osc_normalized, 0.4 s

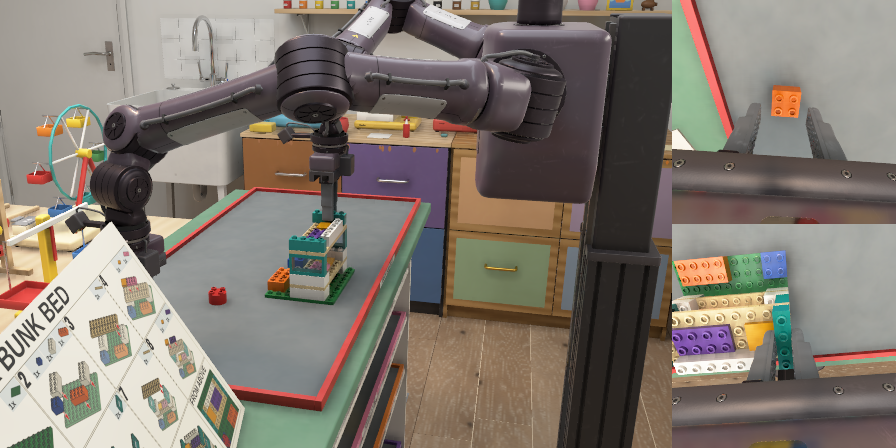R 407 1 128, 0 0 -100, -1 -100 0, 14. L 612 380 59, 1 0 -100, -21 -98 0, 45. Base. Camera 84 1235 530, 23 -92 -32, -97 -24 0

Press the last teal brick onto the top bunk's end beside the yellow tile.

[0.005, 0.002, 0.091, 0.000, 0.000, 0.000, 0.86, 0.005, 0.001, -0.005, 0.000, 0.000, 0.000, 0.17, 0.000, 0.000, 0.000]
